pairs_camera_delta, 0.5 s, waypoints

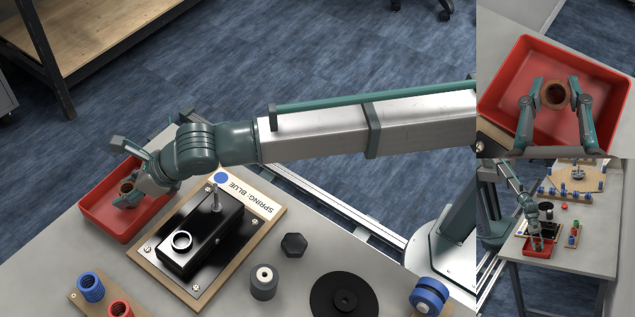R -224 69 901, -69 37 63, 14 -77 62, 34. Camera 782, 0 -62 -78

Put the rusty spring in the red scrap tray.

position x=+0 y=+1 z=+1 rotation rx=-0.1 ry=+0.1 rz=+0.0 grip=+20
